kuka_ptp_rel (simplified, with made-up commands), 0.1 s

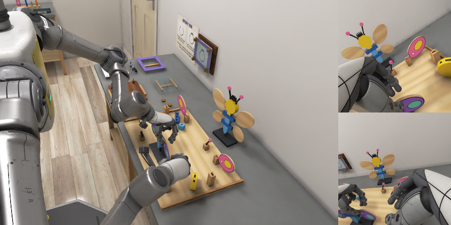R joints -4 79 -41 131 -1 -13 120, 451 -248 240, 7 76 -64, 100 -9 0, 18, tips 16 34 135, 26 68 136, 6 67 135, -11 43 71. L joints 55 24 -89 114 10 -90 107, 521 -62 147, 8 -9 -99, -100 1 -8, 19, tips 16 -33 134, 26 -68 136, 7 -68 135, -11 -44 71. Torso joints 805. Base. Camera 192 -793 901, 33 72 -60, 92 -38 4

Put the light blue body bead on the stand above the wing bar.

R: GRIP(18.3)
L: PTP_REL {A1 0.33, A2 1.22, A3 1.89, A4 2.13, A5 1.05, A6 -1.36, A7 -0.11}
